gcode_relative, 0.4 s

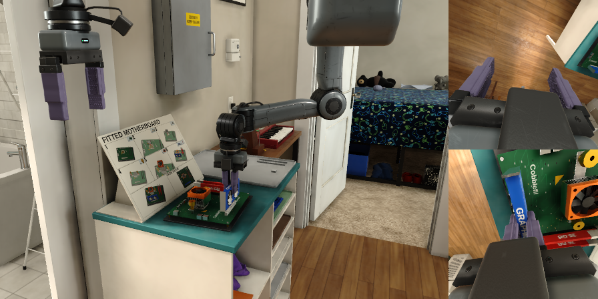R 305 -93 876, 0 0 -100, 100 -9 0, 15. L 450 419 1219, 0 0 -100, 0 -100 0, 94. Base. Camera 65 946 1321, 23 -93 -28, -97 -24 0

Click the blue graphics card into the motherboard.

T1 G91 G1 X-0.4 Y-1.4 Z-9.2 A0.0 B0.0 C0.5 S0.0
